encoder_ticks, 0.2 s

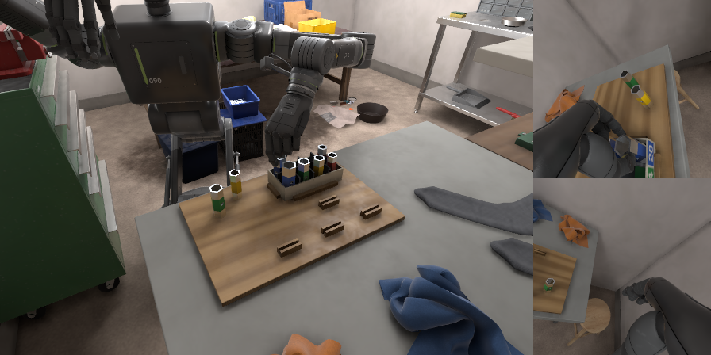R joints 143 21 -84 99 -84 97 -102, 437 -15 337, 0 0 -100, 100 0 0, 96, tips 15 -12 123, 21 106 124, 4 106 125, -13 107 122, -28 104 102. L joints 83 79 -62 120 90 -64 4, 456 292 89, 0 -1 -100, -81 59 -1, 14, tips 15 -27 124, 15 -67 125, 6 -45 63, -10 -43 56, -22 -41 51. Torso joints 171. Camera 1013 225 467, -79 5 -61, 8 100 -2
3675,2286,1092,3171,1098,3152,892,96,15,-12,123,21,106,124,4,106,125,-13,107,122,-28,104,102,2989,2951,1347,3414,3073,1322,2097,14,15,-27,124,15,-67,125,6,-45,63,-10,-43,56,-22,-41,51,171

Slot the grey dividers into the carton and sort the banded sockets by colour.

3675,2286,1092,3171,1098,3152,892,96,15,-12,123,21,106,124,4,106,125,-13,107,122,-28,104,102,2990,2951,1348,3413,3074,1321,2096,17,15,-26,124,15,-69,125,6,-45,63,-10,-43,56,-21,-41,51,171
